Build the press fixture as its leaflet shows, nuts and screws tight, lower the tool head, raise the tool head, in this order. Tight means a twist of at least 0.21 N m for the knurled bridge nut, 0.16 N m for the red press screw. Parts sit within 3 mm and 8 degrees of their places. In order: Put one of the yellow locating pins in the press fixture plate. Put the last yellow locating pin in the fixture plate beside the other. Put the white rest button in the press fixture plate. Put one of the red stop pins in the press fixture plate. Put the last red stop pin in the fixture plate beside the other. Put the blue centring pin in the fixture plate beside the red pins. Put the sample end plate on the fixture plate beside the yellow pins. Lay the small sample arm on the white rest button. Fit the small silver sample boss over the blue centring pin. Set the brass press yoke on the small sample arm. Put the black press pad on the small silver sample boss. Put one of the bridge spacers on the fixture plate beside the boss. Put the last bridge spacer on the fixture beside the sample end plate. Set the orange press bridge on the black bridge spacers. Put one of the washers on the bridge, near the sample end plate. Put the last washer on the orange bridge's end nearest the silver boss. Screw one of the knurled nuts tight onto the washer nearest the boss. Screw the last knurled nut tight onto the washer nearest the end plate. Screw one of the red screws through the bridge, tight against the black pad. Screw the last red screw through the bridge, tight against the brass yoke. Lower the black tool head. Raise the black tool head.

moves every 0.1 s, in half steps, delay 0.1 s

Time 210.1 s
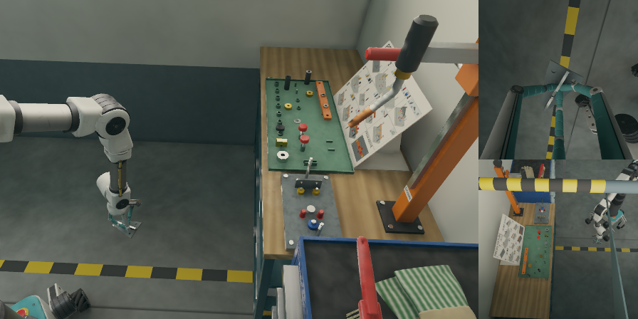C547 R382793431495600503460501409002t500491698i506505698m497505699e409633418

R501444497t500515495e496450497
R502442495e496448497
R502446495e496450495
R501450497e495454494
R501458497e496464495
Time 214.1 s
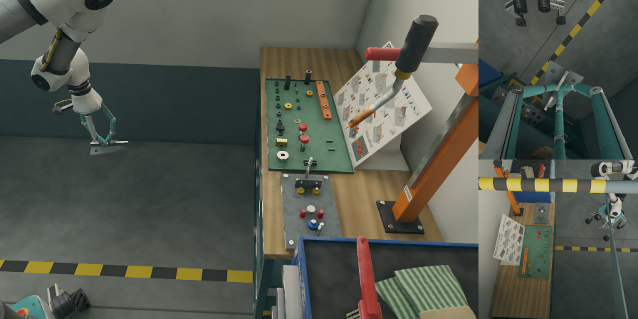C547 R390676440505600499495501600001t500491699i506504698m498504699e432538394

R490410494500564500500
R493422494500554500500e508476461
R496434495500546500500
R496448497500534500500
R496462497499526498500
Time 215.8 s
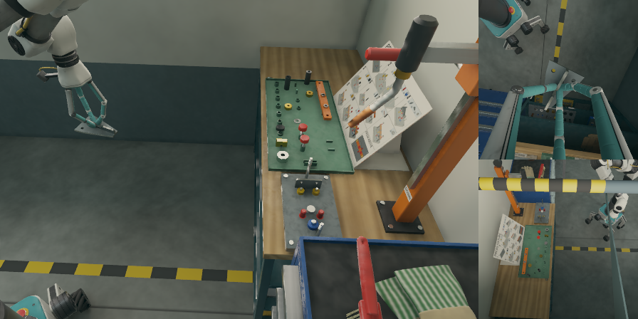C547 R388659439505600497539501592001t500491699i506504698m498504699e433532385

hold
B503498496
B508494488
B514489480
B519484472
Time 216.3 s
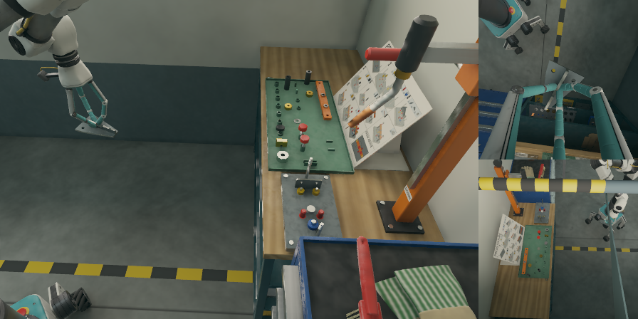C547 R391659440505600497541501591001t500491699i506504698m498504699e435532385

B524480464
B529476456
B533473449
B537469443
B541465437
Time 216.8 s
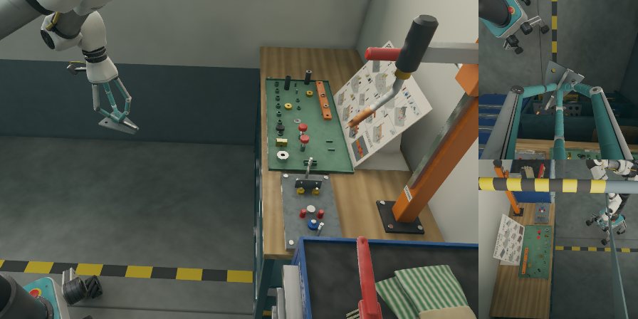C547 R410659447504600496555501584001t500491699i506504698m498504699e447532385

B545462431
B547460427
B549458424
B551455421
B553454419
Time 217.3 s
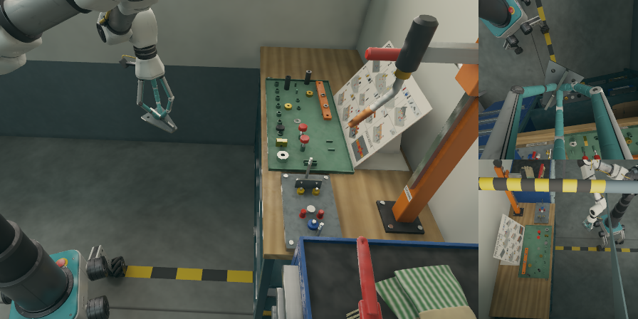C547 R445659450503600495575501566001t500491699i506504698m498504699e464532381

B553454417
B553454417
B552454418
B551454420
B550456422
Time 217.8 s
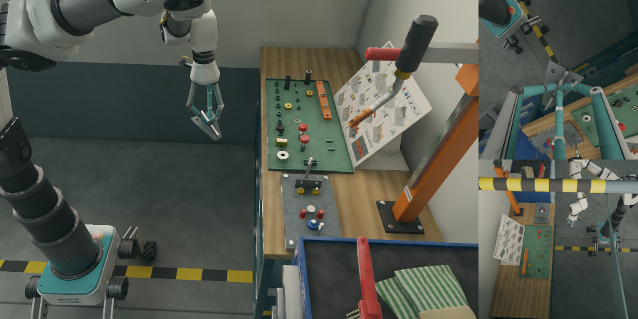C547 R484659443501600494592501539001t500491699i506504698m498504699e480532371

B548458425
B546461429
B543464434
B539467440
B535470446
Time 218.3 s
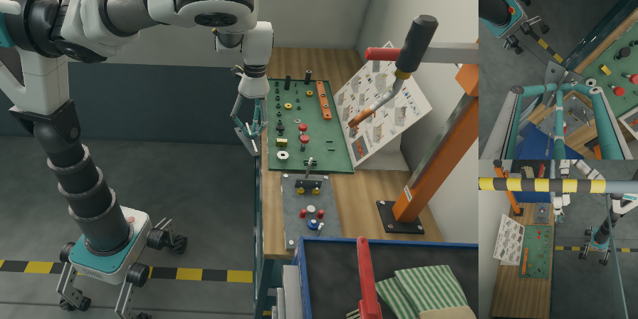C547 R515659427499600494599501513001t500491699i506504698m498504699e492532359

B531474453
B527479460
B522483467
B516487475
B510491484
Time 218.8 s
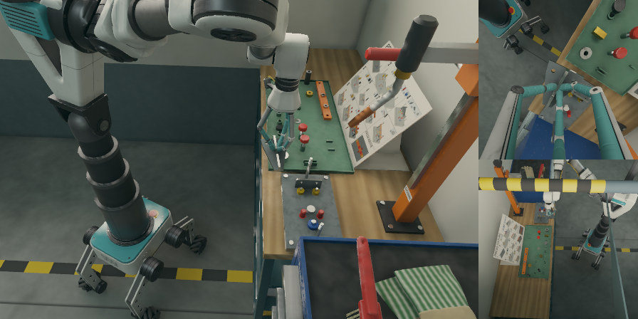C547 R531659414499600494600501498001t500491699i506504698m498504699e496531351

B505496493
hold
hold
hold
hold
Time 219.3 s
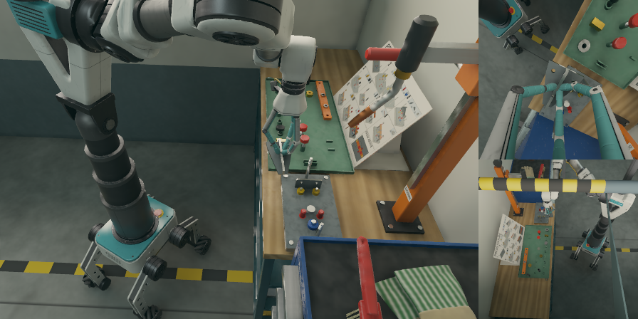C547 R532659412499600494600501496001t500491699i506504698m498504699e497531350

hold
R499484498
R499474498
R509474491
R519486480496502500500
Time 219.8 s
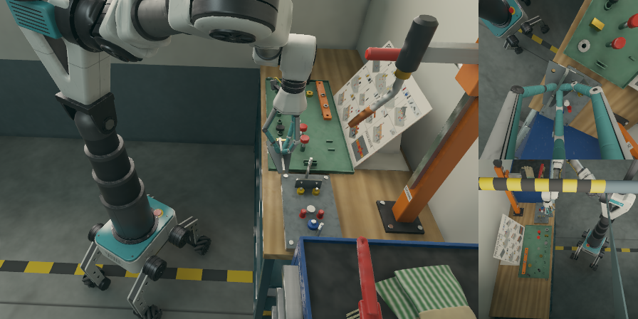C547 R532657412499600494600501496001t500491699i506504698m498504699e495530350

R536504468494502501500
R545520459492504502500
R556534454492504502500
R561544451489504501500
R564548454489504501500
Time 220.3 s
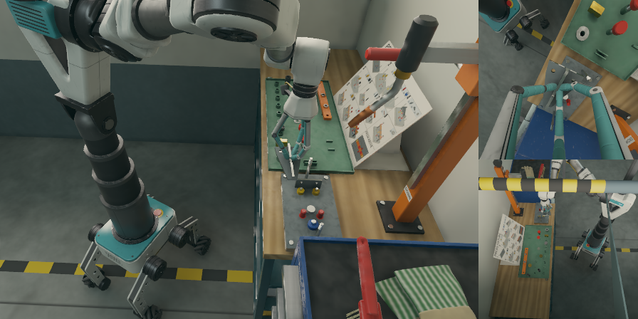C547 R541660404497599490600502494001t500491699i506504698m498504699e499533352

R560552458489504501500
R554548465491504500500
R546544471491504500500
R536538478493504499500
R525534484
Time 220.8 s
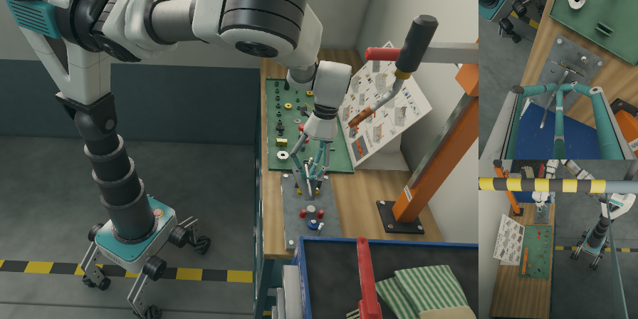C547 R553671396496599484600503491002t500491699i506504698m498504699e507540356

R513528490
R504522494497500499500
R499512498
R498506501499500498500
R498502501
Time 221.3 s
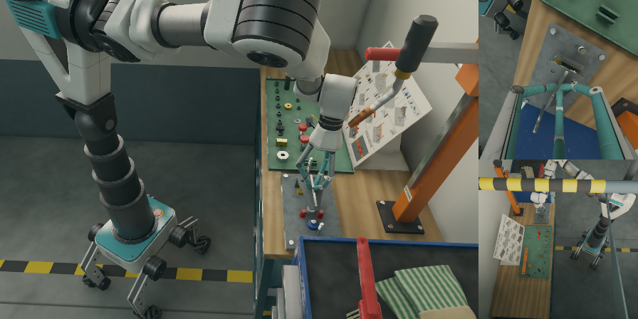C547 R556677394496598482599503490001t500491699i506504698m498504699e510543358

hold
hold
hold
R498502501
R498510501499502498500
R498520501
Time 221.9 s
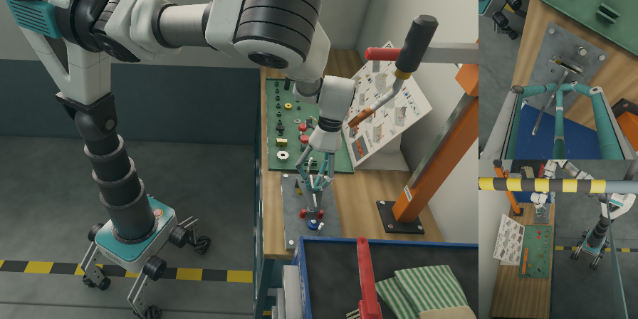C547 R556678394496598482599502490001t500491699i506504698m498504699e510544358

R498528501
R496526502
R497520504
R497512504
R497510504
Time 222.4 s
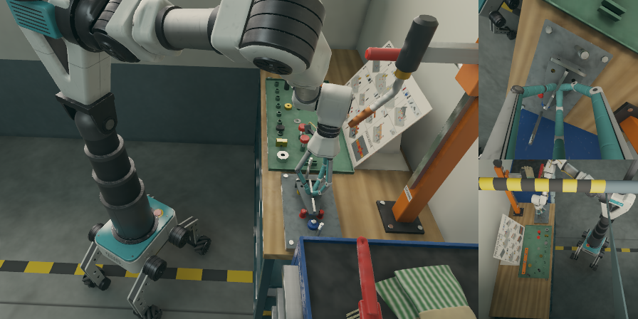C547 R556684394497598481599501489001t500491699i506504698m498504699e513547359

R496512502
R498514501
R497510499
hold
hold
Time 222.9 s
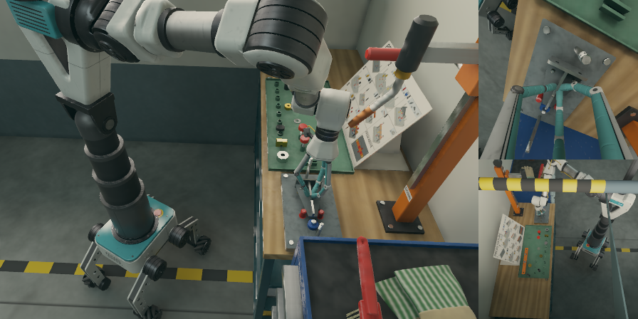C547 R556687395497598481599501489001t500491699i506504698m498504699e514549360

Rt500511496i488492495m513490493
Rt500504499i496497499m504496498
R498494501t500499500i501500500m499500500
R498490501t500499500i501501500m499501500
R496478500t500498500i501501500m498501500
R492462502500498500500t500498500i501501500m498501500e488490488
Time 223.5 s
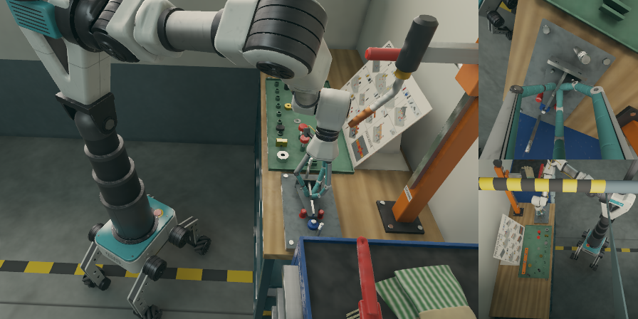C547 R556686395497598481599501489007t500488699i508506698m496506699e513549360

R473450508505488502500t500495500i504502500m494502500
R450448520508476503500t500496500i505502500m491503500
R421460533513460505500t500498500i504501501m492502500
R402478551517448507500i503501501
R410494576521438508500
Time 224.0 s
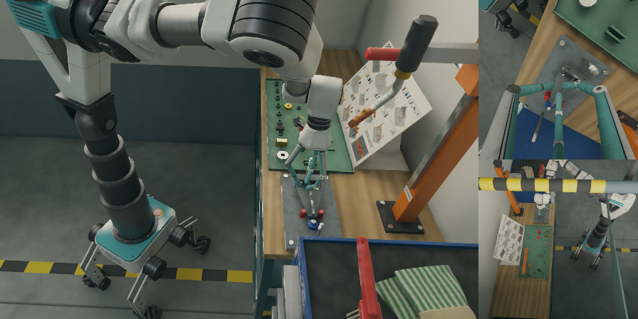C547 R546678400498599487600503508019t500484699i513508699m487509699e507541356

R431504597523434507500m499499500
R462510616522434505500
R484514625521436503500
R499516629521438501500
R506518625520440500500
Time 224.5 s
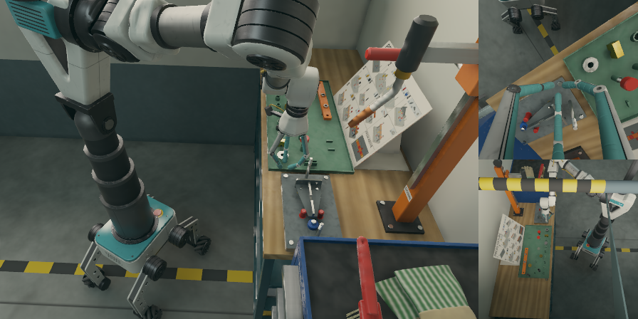C547 R538680423497600501585502552019t500484699i514508699m486508699e512547358

R507524612519448498500
R505530590517458499500
R501534559511472499500
R501530530
R499522512
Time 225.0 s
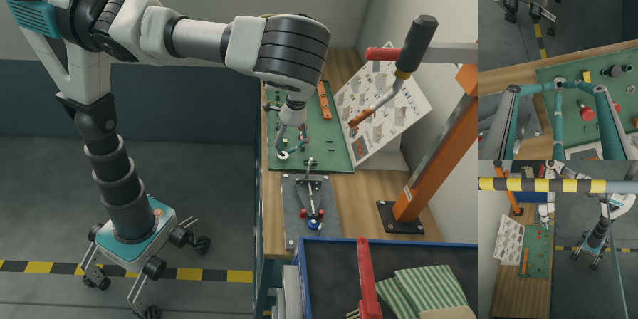C547 R539687441496599510567495574019t500484699i514508699m486508699e519559364

hold
R496502500
hold
hold
hold
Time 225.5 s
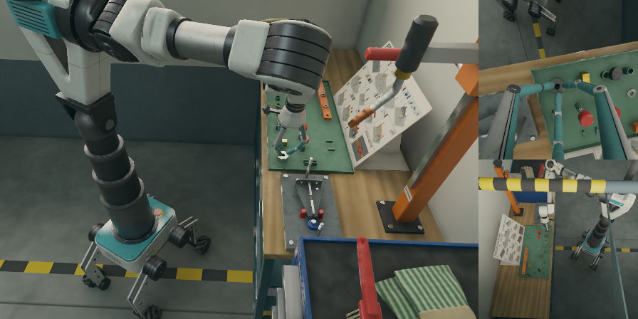C547 R539688442496599510567495574019t500484699i514508699m486508699e519560364

Rt500496500i503502500m497502500
Rt500491500i508504500m492505500
Rt500486500i512507500m488507500
Rt500487500i512507500m488507500
hold
hold
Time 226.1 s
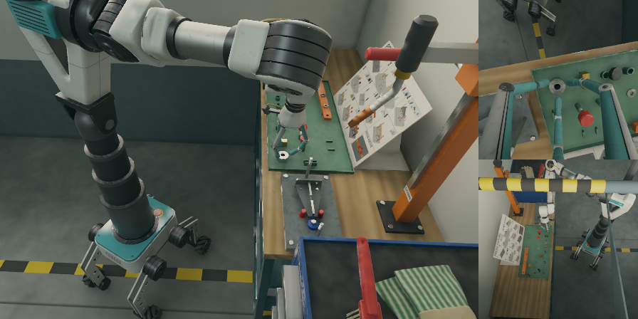C547 R539688442496599510567495574050t500469699i527516699m473516699e519560364

R497500499
R497510499
R495520498501500497500
R495526498
R495526498
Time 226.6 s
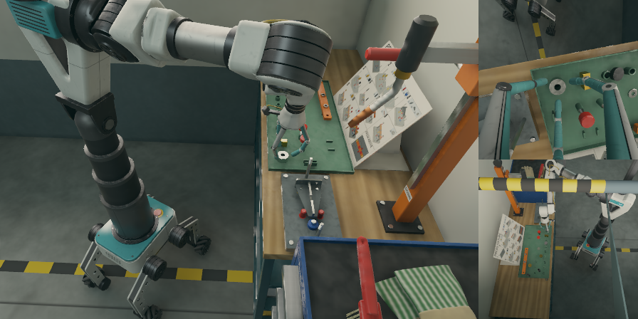C547 R539690442497599510567495574054t500467699i529517699m471517699e520561365

hold
R497508499
R497500499500500500500
hold
hold
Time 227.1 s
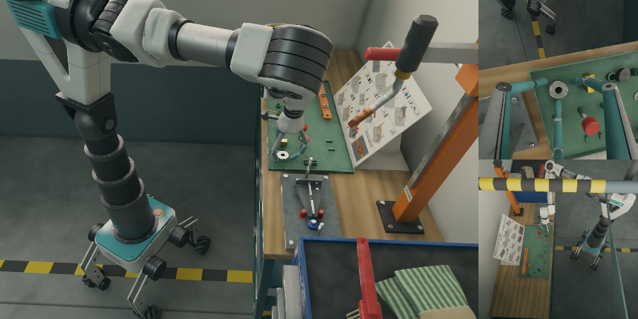C547 R539693441497599510567494574054t500467699i529517699m471517699e520562366

R498498501
Rt500505500i496498500m504498500
hold
Rt500505500i496498500
Rt500505500i496498500m504498500
Rt500505500i496498500m504498500
Rt500505500i496497500m504498500
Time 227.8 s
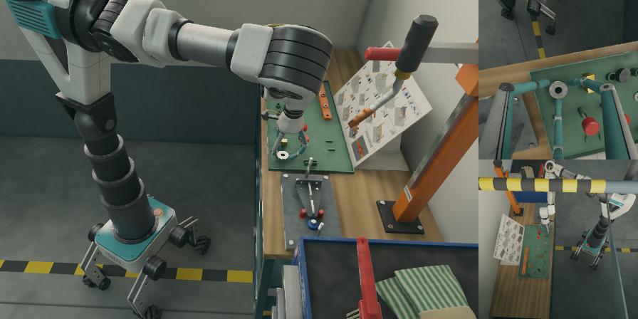C547 R539693442497599510567494574041t500474699i523514699m476514699e520562366

Rt500505500i496497500m504498500
Rt500499500i496497500m499500500
Rt500504499i496497499m504497499
Rt500510497i488493496m513492496
Rt500513496i486492495m516491495
hold
Ri486492495
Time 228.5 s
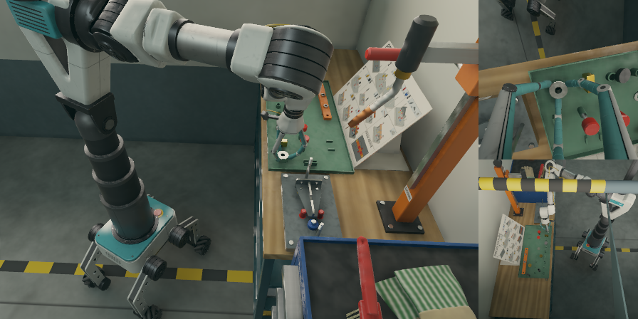C547 R539694442497599510567494574034t500478699i520512699m479513699e520562366

R497496499m515491495
R497486499t500512497i485491495
R496468500m516490495
R496442500
R496412500t500513496i484490494e478460477
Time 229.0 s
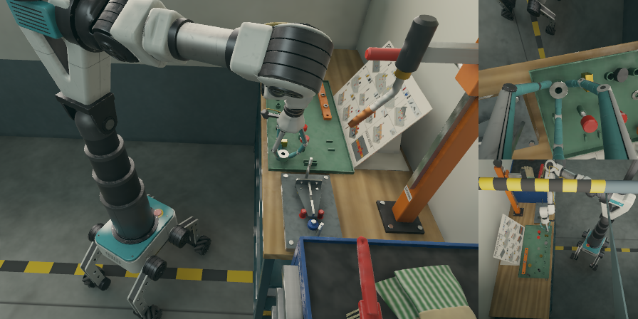C547 R539690442497599510567494574034t500478699i520512699m479513699e519560365

R498388492500502500500t500514496i483490494m518489494e467444467
R501372479500508500500t500515496i481489493m520488493e455436457
R505386451500518500500i480488493m520487493e444424451
R512418417501530497500
R519458387501540497500
